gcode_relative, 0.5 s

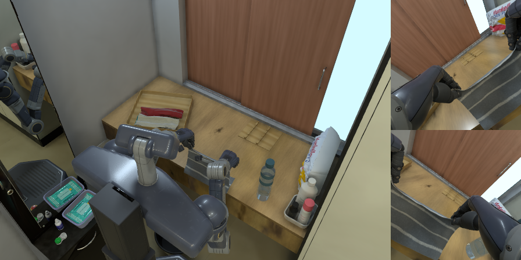R 472 -34 966, 28 14 -95, 95 11 30, 0, tips 13 44 125, 19 53 126, 4 53 126, -12 47 122, -28 49 109. L 470 164 963, 28 -13 -95, -95 12 -29, 0, tips 14 -38 125, 19 -50 125, 3 -49 126, -13 -47 121, -27 -49 109. Base. Camera -413 -544 2235, 55 43 -72, 60 -80 -1

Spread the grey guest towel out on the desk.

T1 G91 G1 X24.8 Y0.0 Z-23.0 A-0.1 B2.1 C0.1 S0.0
T2 G91 G1 X24.7 Y-0.4 Z-23.5 A0.1 B2.1 C-0.1 S0.5
